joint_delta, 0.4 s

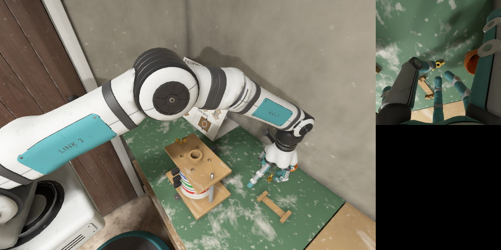R joints 26 64 60 0 55 61, 685 -297 49, 0 0 -100, 6 -100 0, 28, tips 0 -22 147, 113 -37 129, 13 18 146, -13 18 147, -113 -37 129. Torso joints 733. Base. Camera 207 -376 645, 50 56 -66, 71 -70 -6

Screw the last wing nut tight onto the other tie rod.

R501514500500486499501t500500499i500500500m500499500r500500500l500499500 B500500500
